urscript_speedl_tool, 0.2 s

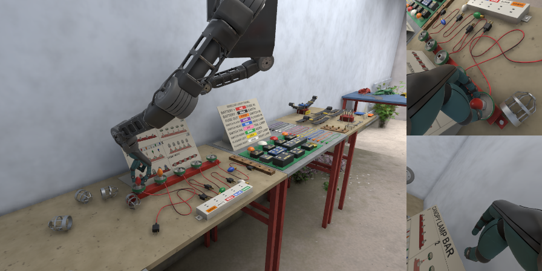R -190 260 1259, -57 81 -12, -79 -58 -19, 16, tips 15 25 125, 15 69 126, 7 44 74, -10 40 66. L -290 504 910, -31 94 -15, -83 -34 -44, 19, tips 14 -31 124, 24 -65 125, 5 -64 125, -11 -43 56. Base. Camera 588, -1 32 95, 100 2 0

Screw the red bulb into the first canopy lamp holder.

speedl(in_tool([0.000, 0.000, 0.000, 0.00, 0.00, 0.00]), a=5) # right
rq_move(212) # right
set_thumb([0.000, 0.000, 0.000]) # right
set_index([0.000, 0.000, 0.000]) # right
set_middle([0.000, 0.000, 0.000]) # right
set_ring([0.000, 0.000, 0.000]) # right
speedl(in_tool([0.009, 0.000, 0.001, 0.02, -0.66, 1.79]), a=5) # left
rq_move(244) # left
set_thumb([0.000, 0.000, 0.000]) # left
set_index([0.000, 0.000, 0.000]) # left
set_middle([0.000, 0.000, 0.000]) # left
set_ring([0.000, 0.000, 0.000]) # left
set_base([0.000, 0.000, 0.00])
